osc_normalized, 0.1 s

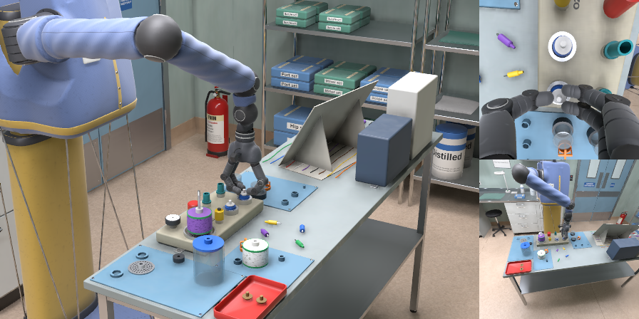R 675 31 33, 1 -5 -100, -100 0 -1, 12, tips 0 -20 159, 15 13 161, -15 15 160. Base. Camera 1767 -1875 1052, -46 80 -38, 87 50 0

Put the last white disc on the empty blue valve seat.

[0.000, 0.001, -0.013, 0.000, 0.000, 0.000, 1.00, 0.000, 0.000, 0.000, 0.000, 0.000, 0.000, 0.000, 0.000, 0.000, 0.000, 0.000, 0.000]
